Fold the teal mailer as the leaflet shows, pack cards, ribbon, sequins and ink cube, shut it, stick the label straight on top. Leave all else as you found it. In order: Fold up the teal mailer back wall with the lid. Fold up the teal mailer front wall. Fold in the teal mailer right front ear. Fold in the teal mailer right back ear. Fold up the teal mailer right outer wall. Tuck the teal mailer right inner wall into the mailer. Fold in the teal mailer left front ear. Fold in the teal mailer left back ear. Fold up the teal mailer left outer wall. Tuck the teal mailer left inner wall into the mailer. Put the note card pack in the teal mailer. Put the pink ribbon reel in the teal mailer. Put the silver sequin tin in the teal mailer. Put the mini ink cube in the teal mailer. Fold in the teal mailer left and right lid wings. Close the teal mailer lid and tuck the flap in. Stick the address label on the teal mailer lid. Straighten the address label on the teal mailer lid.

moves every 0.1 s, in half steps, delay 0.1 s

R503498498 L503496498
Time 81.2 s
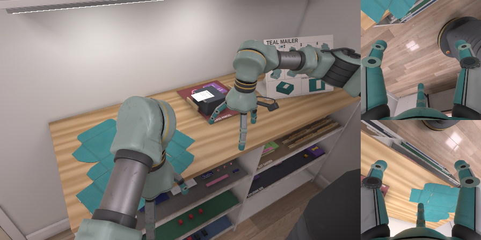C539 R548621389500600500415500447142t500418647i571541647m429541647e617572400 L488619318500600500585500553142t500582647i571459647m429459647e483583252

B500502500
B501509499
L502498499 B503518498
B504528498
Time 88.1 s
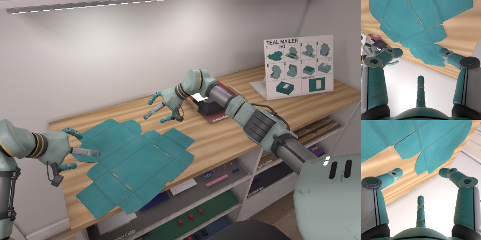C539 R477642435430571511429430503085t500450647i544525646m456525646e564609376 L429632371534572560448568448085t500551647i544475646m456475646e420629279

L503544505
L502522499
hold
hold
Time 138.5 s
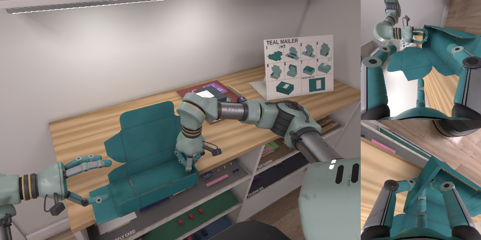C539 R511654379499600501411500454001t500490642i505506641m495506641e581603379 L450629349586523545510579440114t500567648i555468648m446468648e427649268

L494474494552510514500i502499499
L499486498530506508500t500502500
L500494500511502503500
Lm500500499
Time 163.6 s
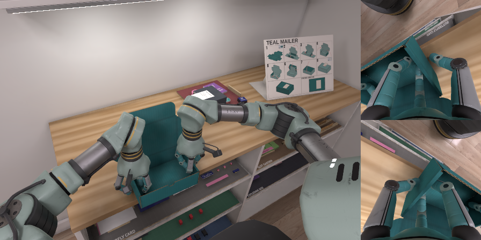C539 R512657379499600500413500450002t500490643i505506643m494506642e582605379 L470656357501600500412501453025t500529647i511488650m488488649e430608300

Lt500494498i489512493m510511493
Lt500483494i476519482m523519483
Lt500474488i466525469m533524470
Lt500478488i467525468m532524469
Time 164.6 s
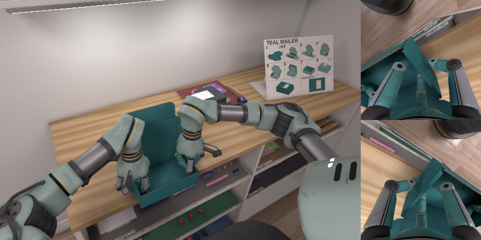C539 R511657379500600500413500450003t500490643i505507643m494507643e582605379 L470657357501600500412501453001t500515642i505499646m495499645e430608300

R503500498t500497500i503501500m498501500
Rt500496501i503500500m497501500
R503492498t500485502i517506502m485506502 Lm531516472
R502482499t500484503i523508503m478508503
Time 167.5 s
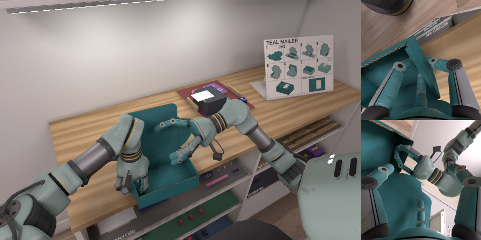C539 R493624368411521459481402491121t500431647i560535647m441534647e595650360 L469657357501600500412500452001t500516643i505500646m496499645e429608300

R388506448491502521500
R387504446
R403502454
R424500463
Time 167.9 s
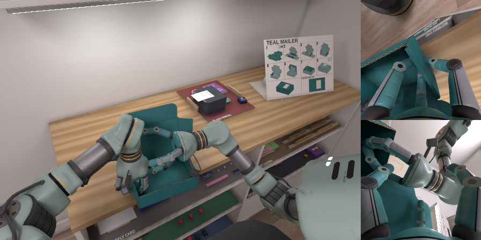C539 R477626361409500459500400500121t500431647i560535647m441534647e580661350 L469657357501600500412500452001t500516643i505500646m496499645e429608300

R451500475
hold
hold
hold
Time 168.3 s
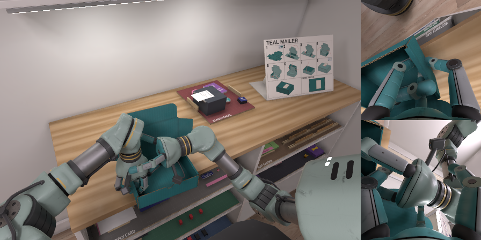C539 R468626356409500459500400500121t500431647i560535647m441534647e573662348 L469657357501600500412500452001t500516643i505500646m496499645e429608300

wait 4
R503496498
hold
hold
hold
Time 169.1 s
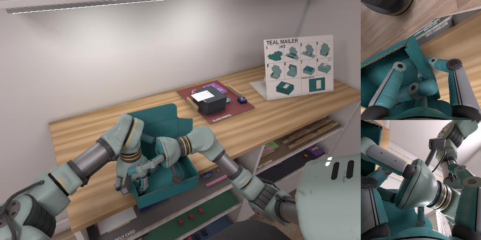C539 R467626356409500459500400500121t500431647i560535647m441534647e573662348 L469657357501600500412500452001t500516643i505500646m496499645e429608300

hold
R501508497 Lt500488494i473513478m525513479
R501518497 Lt500492496i477511483m521510484
R501524497 Lt500494498i480509487m518508488
R499522498 Lt500496499i482507489m516507490
R499518498 Lt500497499i484506490m514506491
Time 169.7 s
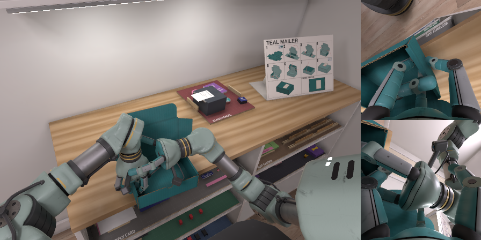C539 R467628356409500459500400500121t500431647i560535647m441534647e573663347 L469657357501600500412500452002t500517643i505500646m495500645e429608300

R499516498 Lt500497499i485505491m513505492
R499518498 Li486505492m513505493
R499518498t500494499 Lt500497499m512504493
Rt500491499 Li487505493m512504494
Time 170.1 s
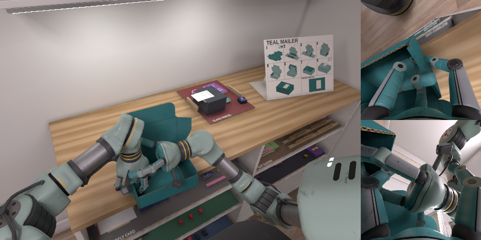C539 R467630356409499459501400500118t500437647i560535647m441534647e574663346 L469657357500600500412500452004t500518644i505500646m495500646e429608300

R499512498t500488498 Lt500498500i487504493
Rt500485498
Rt500483497 Lt500497499
Rt500481496
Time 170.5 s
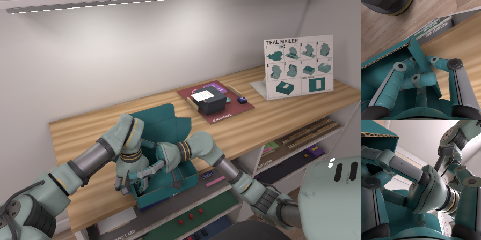C539 R467631356409499459501400500115t500441648i560535647m441534647e574664346 L469657357500600500412500452004t500519645i505500647m494500646e429608300

Rt500479496
Rt500477495 Li487504493
Rt500476494
Rt500475494
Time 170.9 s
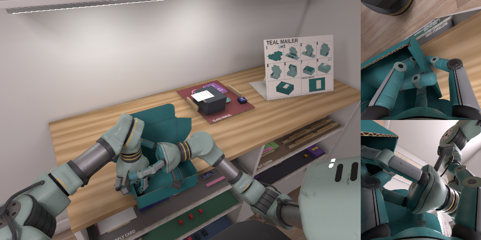C539 R467631356409499459501400500116t500440648i560535647m441534647e574664346 L469657357500600500412500452004t500519645i505500647m494500646e429608300

Rt500474493
Rt500473493
Rt500473492
R500514500t500472492
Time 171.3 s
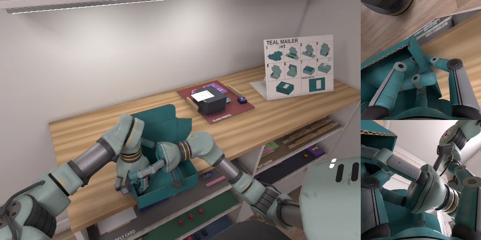C539 R467631356409499459501400500118t500437648i560535647m441534647e573664346 L469657357500600500412500452004t500519644i505500647m494500646e429608300

Rt500472491 Lm512504494
Rt500471491
Rt500471490 Lt500491496i479509486m519508487
Rt500471490 Lt500482491i470514475m529514476
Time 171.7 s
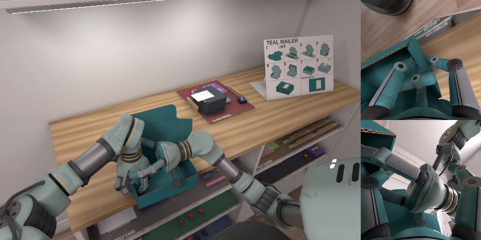C539 R467630356409499459502400500119t500435647i560535647m441534647e573663346 L469657357500600500412500452004t500519644i505500647m494500647e429608300

Rt500470490 Lt500478488i466516469m533516470
hold
Li466516469
Rt500470490
R497510499 Lm533516470
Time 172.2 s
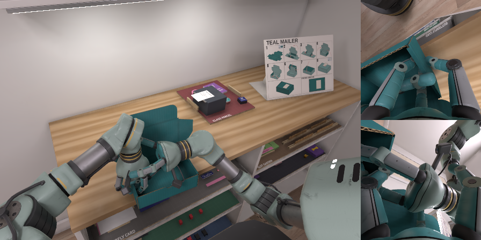C539 R467630356409499459502400500120t500434647i560535647m441534647e573663346 L469657357500600500412500452002t500517644i505501646m495500646e429608300

R496496497498498497500
R503482501t500470490
R517474506 L499498498
R546474516501498497500e525490516
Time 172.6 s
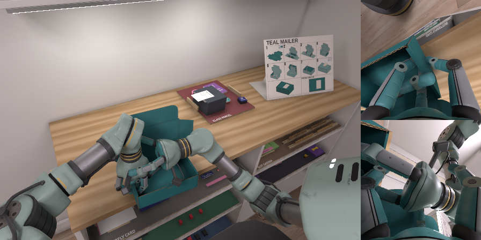C539 R467628356409499458501400500126t500424645i560535647m441534647e573662347 L469657357501600500412500452002t500517644i505501646m495500646e429608300

R581478530t500483493
R612480540507500484500t500490496
R629472542518500462500t500513506
R635468541530498439500t500522508 L493498499501498502500
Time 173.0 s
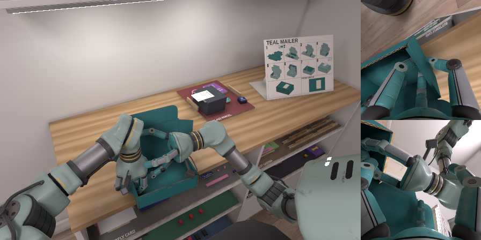C539 R479625361409503458497400499137t500407639i560535647m441534647e580661350 L469657357501600500412500452002t500517644i505501646m495500646e429608300

R634466539540498425500t500520507 L479498503501492502500
R630476539546496419500t500511503 L467498507500486500500
R626488539552494418500 L461498508500484500500
R624500540558488419500t500502500 L466498505500486500500
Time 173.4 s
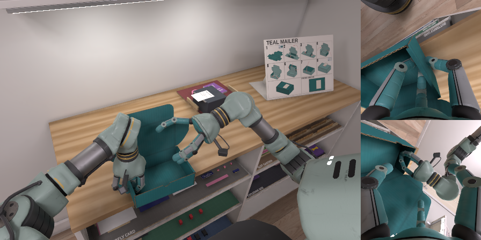C539 R500622367419546462460411478122t500430647i560535647m441534647e598640366 L466657358500600500414500449002t500517644i505501646m495500646e429608299

R622508541560482418500
R622512541558478419500
R619516541555474418500
R613516537548474422500 L499498498
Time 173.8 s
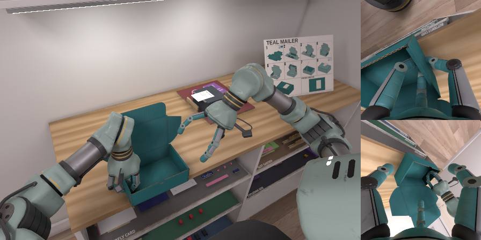C539 R517624373446581475434441453121t500431647i560535647m441534647e608613375 L463657359500600500417500445002t500517644i505501646m495500646e428608298

R602514534542476428500
R585510528534480437500
R566508523525484451500
R545504514517488465500
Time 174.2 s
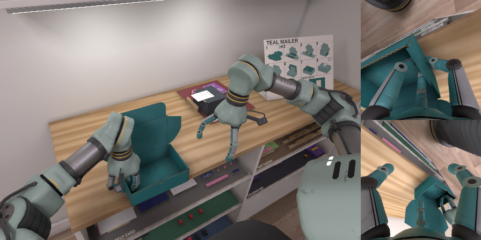C539 R537628381488599494427487433121t500431647i560535647m441534647e610594377 L463657359500600500417500445002t500517644i505501646m495500646e428608298

hold
hold
hold
hold
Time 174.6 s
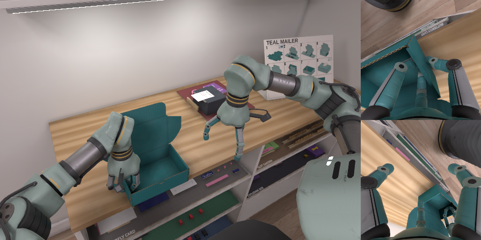C539 R541629382499600500429499430121t500431647i560535647m441534647e610587377 L463657359500600500417500445002t500517644i505501646m495500646e428608298

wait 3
R498498497
hold
hold
B501498501
B502492506
B505482512
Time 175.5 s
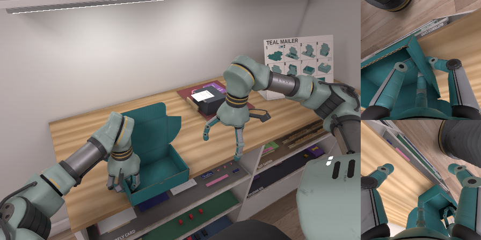C539 R541629382500600500429500429121t500431647i560535647m441534647e609587377 L463657359500600500417500444002t500517644i505501646m495500646e428608298

R503500501 B508472518
B510462523
B513454529
B515447534
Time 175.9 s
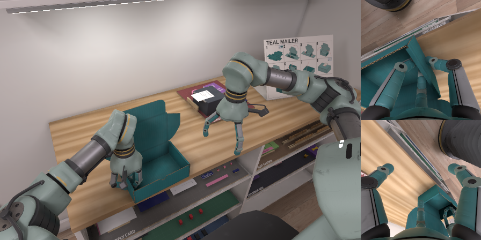C539 R542629389500600500433500426121t500431647i560535647m441534647e611588387 L465657362500600500420500441002t500517644i505501646m495500646e433608301

B517441538
B518436541
B520433543
B521431544
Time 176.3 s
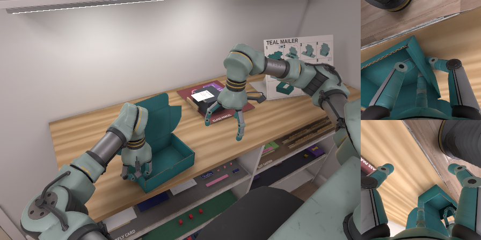C539 R545629403500600500439500421121t500431647i560535647m441534647e613588411 L470657370500600500425500434002t500517644i505501646m495500646e446608306

B521431544
B520432544
B519435542
B518438539
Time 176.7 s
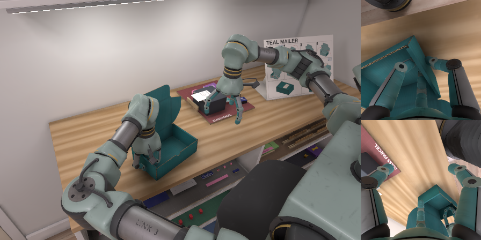C539 R546629427500600500451499413121t500431647i560535647m441534647e613588440 L477657383500600500435500424002t500517644i505501646m495500646e460608315

B516444536
B514451532
B512459527
B509467521
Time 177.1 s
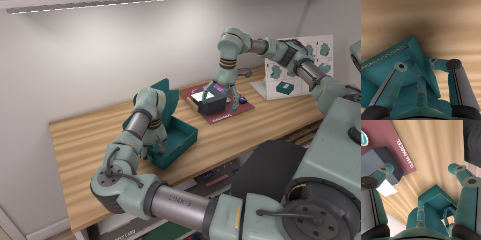C539 R545629442500600499459499409121t500431647i560535647m441534647e609587463 L480657392500600500443500418002t500517644i505501646m495500646e470608323

B506477515
B504487508
hold
hold
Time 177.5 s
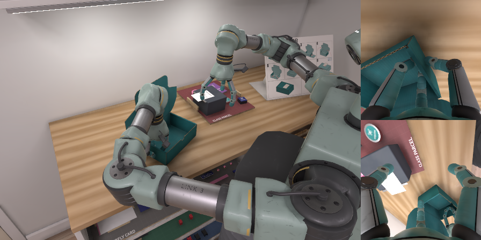C539 R543629451500600499465499406121t500431647i560535647m441534647e607587474 L482657397500600500447500415002t500517644i505501646m495500646e475608327

hold
hold
hold
hold
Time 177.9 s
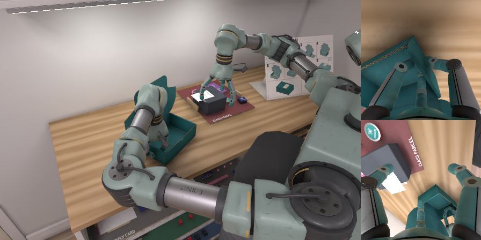C539 R543629450500600500465500406121t500431647i560535647m441534647e607587474 L481657396500600500447500415002t500517644i505501646m495500646e475608327

hold
hold
R503498517500506500500 Lt500483491i471513476m528513477
R507500542500512500500 Lt500494497i488506493m512506493
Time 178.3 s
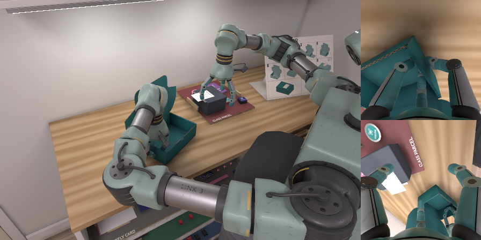C539 R543629451500600500465500406121t500431647i560535647m441534647e607588474 L482657397500600500447500415002t500517644i505501646m495500646e475608327

R514502577500520500500 Lt500501500i501500500m499500500
R518502605500526500500 Lt500502500i502499500m499499500
R520504633502534499500 Lt500502500i502499499m498499499
R524504652502538499500 L501494497t500503500i503499499m497499499
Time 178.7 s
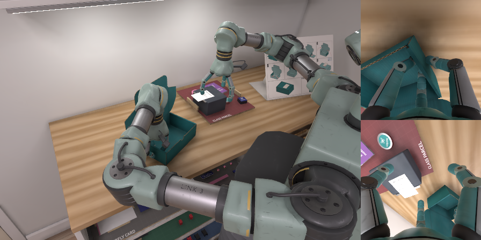C539 R545630463500600499455499411121t500431647i560535647m441534647e612588475 L482657397500600500447500415007t500520644i507499647m493499647e475608327

R525504663502542499500 L501474497t500514501i514490499m485491499
R527506666503542501500 L501448497t500520502i520486500m479486500
R527506666503544501500 L501420497t500514502m483488501
R526508664503542501500 L499404494500506500500t500504501i510492501
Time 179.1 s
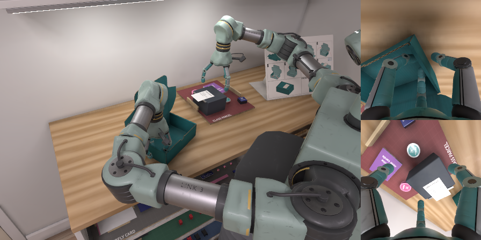C539 R548631488500600499436499423121t500431647i560535647m441534647e616587475 L482653397500600500447500415040t500536646i521490646m478489646e474606327

R525514654502540499500 L489408488500532500500t500497500i504496500
R522526637502536499500 L477422479500560500500t500495500m499498500
R516542597503526498500 L465440467500594500500t500495500
R511552556504516500500 L457454460500618500500
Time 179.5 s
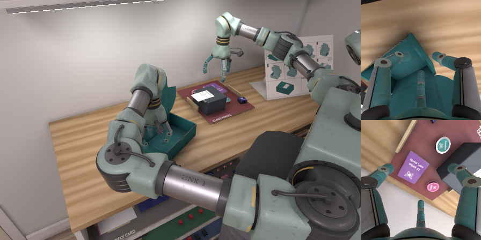C539 R552634513500600498421499438121t500431647i560535647m441534647e611586474 L480640395500600500433500426049t500534646i528484647m473484647e473595327

R504542523 L451460454500632500500
L450462452500640500500
R502508499 L448462453499642498500
L447464452499644498500
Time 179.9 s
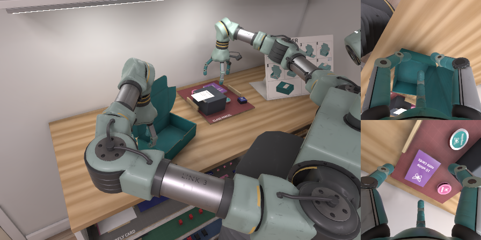C539 R553641518500600500419500442121t500431647i560535647m441534647e608589474 L472634389500600500401500487048t500532646i528484647m473484647e472585320

R500498496500500500500 L448464453499644498500e499458462
L448464453502644499500
L449466458502644499500
L452470463502644499500
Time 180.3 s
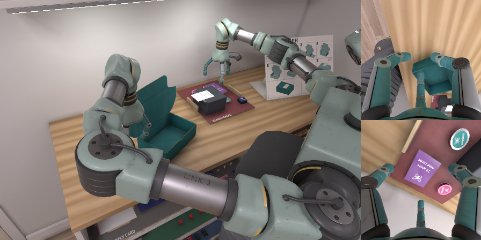C539 R553641518500600500419500442121t500431647i560535647m441534647e608590474 L464629382501600500420501560048t500532646i528484647m473484647e471578313

L458474478500646500500
L465480495500646500500
L470486508500646500500
L472490516501644497500
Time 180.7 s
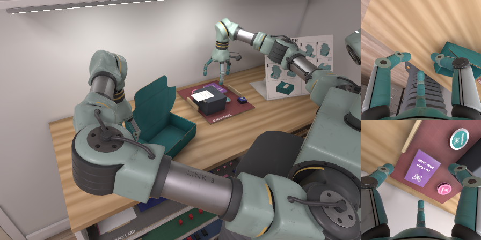C539 R553641518500600500419500442121t500431647i560535647m441534647e608590474 L457625379501600499486501599048t500532646i528484647m473484647e472571310

L473490517501644497500
L473490517501644497500
L473490517501644497500
L473492517503644496500
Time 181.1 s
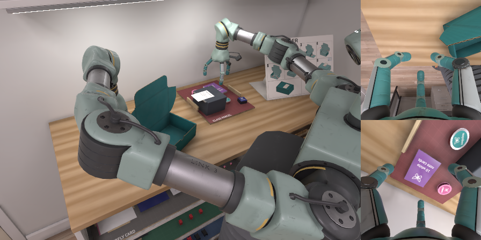C539 R553641518500600500419500442121t500431647i560535647m441534647e608590474 L453624382502600498560500580048t500532646i528484647m473484647e474568315

L475492516503640496500
L477492515503632496500
L480492514503616498500
L483492510503600498500
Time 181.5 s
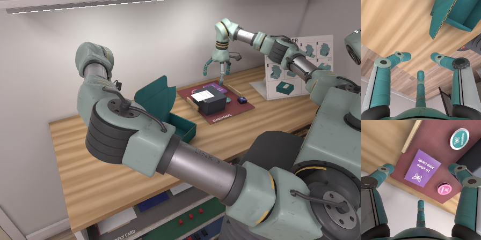C539 R553641518500600500419500442121t500431647i560535647m441534647e608590474 L449623385502600498596498527048t500532646i528484647m473484647e476566321

L488494507502576499500
L490496503502556499500
L497496502500534500500
hold
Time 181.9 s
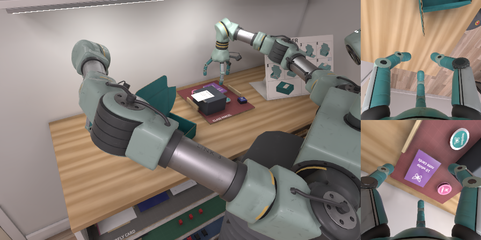C539 R553641518500600500419500442121t500431647i560535647m441534647e608590474 L446622387503600498598497480048t500532646i528484647m473484647e477565324

L501498497500506500500
hold
hold
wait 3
L502498495
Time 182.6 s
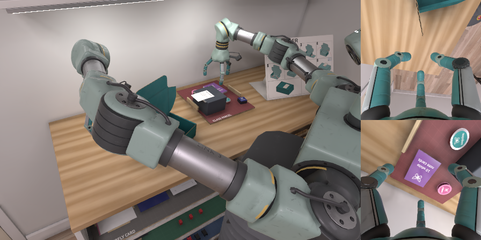C539 R553641518500600500419500442121t500431647i560535647m441534647e608590474 L446622387503600498596497472048t500532646i528484647m473484647e478565325

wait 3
Rt500510500i503502501m496502501
Rt500514501i504502501
Rt500514500i504502500m495503500
Rt500511499i505503499m494503499
